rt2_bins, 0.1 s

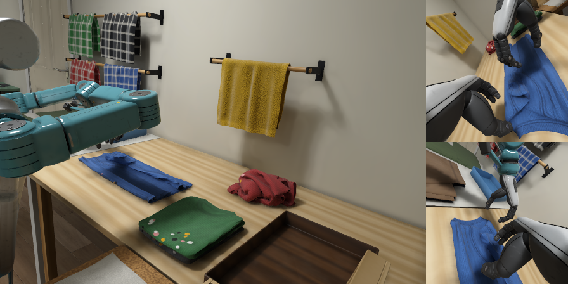R 533 84 109, 0 -1 -100, 88 47 -1, 54, tips 16 12 124, 21 82 125, 4 81 125. L 629 192 89, 2 -4 -100, -46 89 -4, 55, tips 15 -11 124, 21 -82 126, 4 -82 126. Base. Camera -78 -877 462, 77 57 -28, 61 -79 8

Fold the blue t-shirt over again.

0 127 139 125 128 127 133 112 128 128 128 128 128 128 128 128 128 129 127 126 127 128 124 107 128 128 128 128 128 128 128 128 128 128 128 128
